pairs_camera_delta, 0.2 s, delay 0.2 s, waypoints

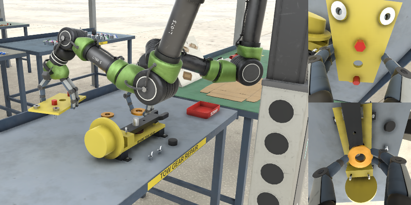R -57 27 1273, -2 95 32, 83 19 -52, 49, tips 0 -33 144, 12 32 146, -12 34 146. L -338 -2 1197, -2 95 32, -97 -10 24, 104, tips 0 59 145, 12 -62 147, -12 -62 147. Base. Camera 565, 2 -95 -32

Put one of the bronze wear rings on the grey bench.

R: position x=+90 y=+5 z=-9 rotation rx=-0.2 ry=+0.1 rz=-0.4 grip=-14 thumb thumb_x=+0 thumb_y=+45 thumb_z=-23 index index_x=+0 index_y=-39 index_z=-15 middle middle_x=+0 middle_y=-40 middle_z=-16 | L: position x=+0 y=-4 z=-1 rotation rx=+0.2 ry=+0.0 rz=+0.1 grip=-14 thumb thumb_x=+0 thumb_y=-57 thumb_z=-11 index index_x=+0 index_y=+48 index_z=-4 middle middle_x=+0 middle_y=+49 middle_z=-4 | base forward=+0 left=+0 turn_left=+0.0
